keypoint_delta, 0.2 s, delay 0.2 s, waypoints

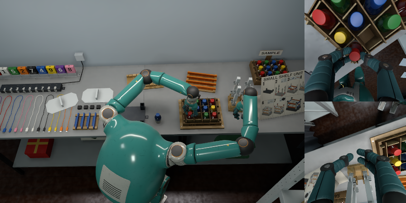R 463 1400 834, 0 100 -1, -96 0 28, 8, tips 0 -13 145, 12 11 146, -12 12 146. L 168 1453 899, 0 100 1, 70 1 -71, 17, tips 0 18 145, 12 -17 146, -12 -15 146. Base. Camera 1551, -4 82 57, 100 5 0

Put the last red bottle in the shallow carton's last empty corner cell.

R500499500499501500499501500t500501500i500499500m500499500 L500517500489500509510500488t500490496i500507498m500508497 B500500500
